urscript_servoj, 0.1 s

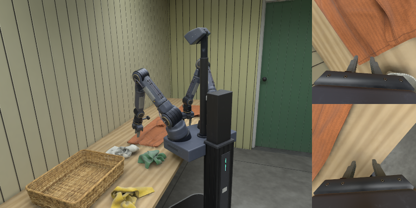R joints -8 34 4 138 -75 26 102, 315 -150 891, 10 -3 -99, -31 -95 -1, 50. L joints 2 34 -15 122 -114 1 -3, 449 263 885, 37 -6 -93, -91 16 -37, 36. Torso joints 570. Base. Camera -1043 1058 1612, 80 -53 -28, -57 -82 -5
servoj([-0.1456, 0.5873, 0.0780, 2.4004, -1.3053, 0.4480, 1.7749]) # right
rq_move(140) # right
servoj([0.0401, 0.5989, -0.2619, 2.1314, -1.9937, 0.0260, -0.0445]) # left
rq_move(171) # left
set_torso([0.570])
set_base([0.000, 0.000, 0.0000])

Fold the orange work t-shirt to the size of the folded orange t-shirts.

servoj([-0.1543, 0.5940, 0.0865, 2.3942, -1.2958, 0.4543, 1.7719]) # right
servoj([0.0110, 0.6054, -0.2973, 2.1259, -1.9905, 0.0057, -0.0474]) # left
set_base([0.000, 0.000, -0.0004])
